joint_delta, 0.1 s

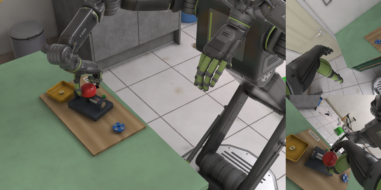R joints 101 28 -117 58 -60 112 16, 496 -280 933, 1 1 -100, -99 -16 -1, 65, tips 15 6 125, 24 87 125, 6 87 125, -10 40 66, -21 39 59. L joints 125 54 -76 122 95 -101 68, 378 189 1184, 0 0 -100, -100 0 0, 96, tips 15 12 123, 21 -106 124, 4 -106 125, -13 -107 122, -28 -104 102. Torso joints 382. Base. Camera 1082 761 1847, -48 -60 -63, -76 65 -3

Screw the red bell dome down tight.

R539491462605395478309499t500500500i500500500m500500501r500500500l500500499 L500500500499500500500500 B500500500
